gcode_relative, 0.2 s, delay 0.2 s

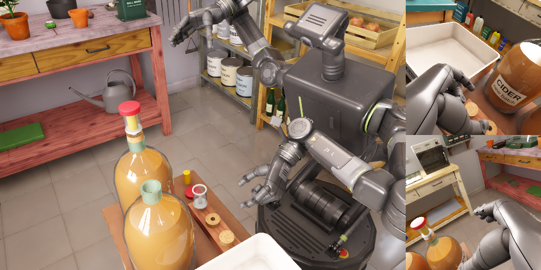R 440 -285 480, 68 41 -60, 56 -83 7, 96, tips 15 -12 123, 21 106 124, 4 106 125, -13 107 122, -28 104 102. L 537 48 186, 58 -53 -62, -62 -78 8, 36, tips 15 -12 124, 15 -81 125, 6 -44 74, -10 -40 66, -22 -39 60. Camera 957 443 800, -48 -64 -59, -78 62 -4

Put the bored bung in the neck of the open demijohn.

T2 G91 G1 X6.4 Y-15.0 Z-36.1 A1.7 B-0.7 C0.0 S35.6
